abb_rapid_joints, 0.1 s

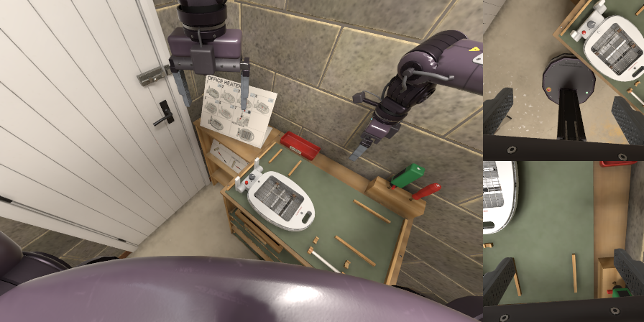R joints 123 49 -131 85 -77 22 67, 532 -360 311, 0 0 -100, 81 -58 0, 110. L joints 153 18 -122 98 -77 57 159, 436 87 526, 0 0 -100, 0 -100 0, 110. Torso joints 929. Base. Head 5 54. Camera 129 5 740, 58 5 -81, 9 -100 0
T_ROB_R: MoveAbsJ [123.0,48.9,-130.7,85.0,-77.2,22.1,66.6], vmax, fine, tool0;
T_ROB_R: g_MoveTo 110.0;
T_ROB_L: MoveAbsJ [153.1,18.0,-121.8,97.7,-77.5,57.0,158.6], vmax, fine, tool0;
T_ROB_L: g_MoveTo 110.0;
Set_torso [928.9];
Set_base [0.0,0.0,0.0];
Set_head [4.9,54.0];

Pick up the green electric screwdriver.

T_ROB_R: MoveAbsJ [123.1,50.8,-131.9,83.1,-77.4,21.9,62.9], vmax, fine, tool0;
T_ROB_R: g_MoveTo 100.0;
T_ROB_L: MoveAbsJ [153.0,17.9,-121.7,97.6,-77.5,57.0,158.7], vmax, fine, tool0;
Set_base [0.0,0.1,0.0];
